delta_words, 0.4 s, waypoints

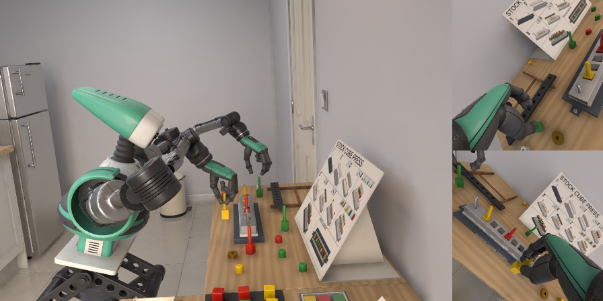R -33 428 1285, -1 100 -1, 99 1 11, 1, tips 15 36 124, 24 54 126, 6 51 125, -10 42 60, -21 40 54. L 89 431 1613, 0 100 0, -90 0 45, 33, tips 15 -23 124, 24 -70 125, 6 -70 125, -9 -40 66, -21 -39 59. Base. Camera 544, -1 21 98, 100 7 0

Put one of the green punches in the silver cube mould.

R right 63 up 1 away 37 ccw 3 close 1t501505499i498496498m500498499r500500500l500500500 L right 7 down 10 away 31 cw 2 open 1t500500500i500500500m500500500r500500499l500500500 B500500500
